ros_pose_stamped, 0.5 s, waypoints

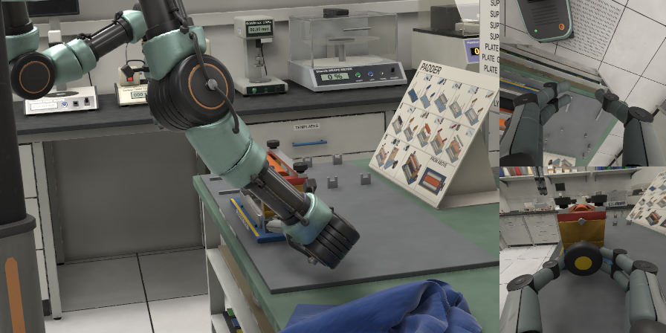R 382 -208 888, 46 88 -14, 88 -47 0, 47, tips 0 -33 145, 12 32 146, -12 31 146. L 414 270 1017, 0 0 -100, 19 98 0, 36, tips 0 27 145, 12 -26 147, -12 -25 146. Base. Camera -568 -1304 1332, 60 77 -23, 78 -62 -5
right_pose: {position: {x: 0.3822, y: -0.2081, z: 0.8883}, orientation: {x: -0.648, y: -0.390, z: -0.560, w: 0.339}}
right_gripper: {position: 0.0470}
right_thumb: {thumb_x: 0.0000, thumb_y: -0.0326, thumb_z: 0.1447}
right_index: {index_x: 0.0115, index_y: 0.0318, index_z: 0.1460}
right_middle: {middle_x: -0.0115, middle_y: 0.0313, middle_z: 0.1464}
left_pose: {position: {x: 0.4138, y: 0.2700, z: 1.0166}, orientation: {x: 0.094, y: 0.996, z: 0.000, w: 0.000}}
left_gripper: {position: 0.0357}
left_thumb: {thumb_x: 0.0000, thumb_y: 0.0272, thumb_z: 0.1453}
left_index: {index_x: 0.0115, index_y: -0.0258, index_z: 0.1466}
left_middle: {middle_x: -0.0115, middle_y: -0.0253, middle_z: 0.1463}
base: {forward: 0.0000, left: 0.0000, turn_left: 0.000}

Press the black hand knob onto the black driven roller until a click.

right_pose: {position: {x: 0.3858, y: -0.2010, z: 0.8881}, orientation: {x: -0.648, y: -0.390, z: -0.560, w: 0.338}}
right_gripper: {position: 0.0324}
right_thumb: {thumb_x: 0.0000, thumb_y: -0.0062, thumb_z: 0.1362}
right_index: {index_x: 0.0115, index_y: 0.0121, index_z: 0.1412}
right_middle: {middle_x: -0.0115, middle_y: 0.0119, middle_z: 0.1415}
left_pose: {position: {x: 0.4135, y: 0.2702, z: 1.0167}, orientation: {x: 0.094, y: 0.996, z: -0.001, w: 0.000}}
left_gripper: {position: 0.0355}
left_thumb: {thumb_x: 0.0000, thumb_y: 0.0273, thumb_z: 0.1453}
left_index: {index_x: 0.0115, index_y: -0.0257, index_z: 0.1467}
left_middle: {middle_x: -0.0115, middle_y: -0.0257, middle_z: 0.1457}
